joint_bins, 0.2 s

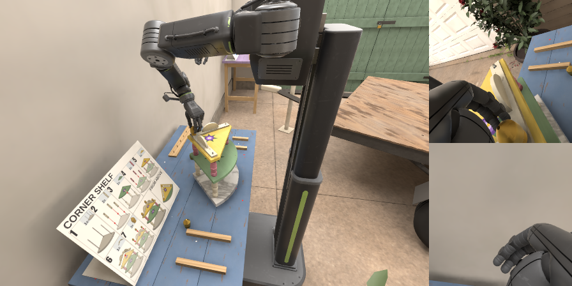R joints 24 111 -51 123 100 -11 39, 421 -382 471, 14 52 -84, 96 -26 0, 30, tips 13 18 104, 17 61 105, 3 60 105, -10 61 102, -24 62 92. L joints 87 -5 -128 80 119 -81 -145, 358 1 286, 1 0 -100, 78 -63 1, 26, tips 14 -19 104, 20 -59 105, 5 -57 105, -8 -35 48, -18 -33 43. Torso joints 935. Base. Camera 87 742 729, 20 -81 -55, -98 -21 -4

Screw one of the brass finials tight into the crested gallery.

129 128 127 128 130 128 126 98 128 128 128 128 128 128 128 128 128 128 128 128 128 128 128 122 152 140 135 140 150 179 94 128 128 128 128 127 128 128 127 128 128 128 129 128 128 128 128 128 128 128
